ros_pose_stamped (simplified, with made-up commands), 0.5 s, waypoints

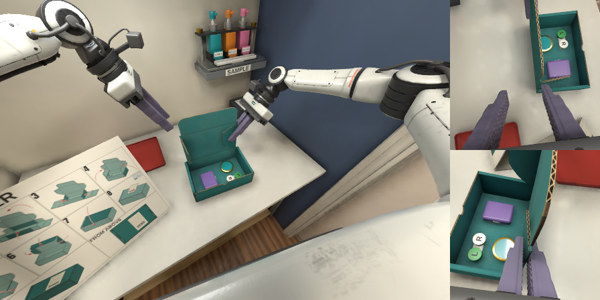R 543 -172 143, -7 65 -76, 99 12 1, 7. L 556 40 261, 4 -39 -92, -99 -12 1, 50. Base. Head -17 49. Camera 144 -23 552, 63 -20 -75, -30 -95 0
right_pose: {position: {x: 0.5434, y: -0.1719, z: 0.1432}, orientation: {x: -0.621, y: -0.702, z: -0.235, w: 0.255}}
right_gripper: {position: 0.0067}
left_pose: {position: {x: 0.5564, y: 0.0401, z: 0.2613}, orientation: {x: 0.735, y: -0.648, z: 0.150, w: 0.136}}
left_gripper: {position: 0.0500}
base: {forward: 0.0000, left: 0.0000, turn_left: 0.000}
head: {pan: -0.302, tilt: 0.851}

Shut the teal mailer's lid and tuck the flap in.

right_pose: {position: {x: 0.5423, y: -0.1733, z: 0.1377}, orientation: {x: -0.623, y: -0.704, z: -0.228, w: 0.254}}
right_gripper: {position: 0.0032}
left_pose: {position: {x: 0.5840, y: -0.0674, z: 0.2733}, orientation: {x: 0.732, y: -0.647, z: 0.160, w: 0.142}}
head: {pan: -0.301, tilt: 0.851}
